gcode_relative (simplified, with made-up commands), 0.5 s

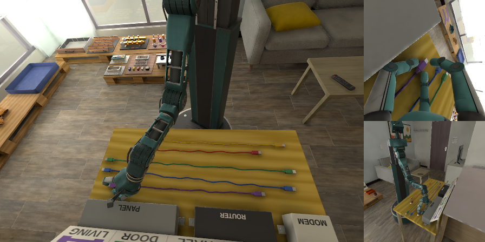R 633 -6 27, 40 -68 -62, -59 -70 39, 30, tips 0 -23 153, 20 12 153, -20 12 153. Base. Camera 574 367 684, -42 -39 -82, -57 82 -10

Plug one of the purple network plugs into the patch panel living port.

G91 G1 X0.1 Y-0.4 Z-4.4 A0.0 B0.0 C0.0 S9.9
M100 (thumb) 0.0 7.6 0.0
M100 (index) -6.8 -3.8 0.1
M100 (middle) 6.7 -3.7 0.1
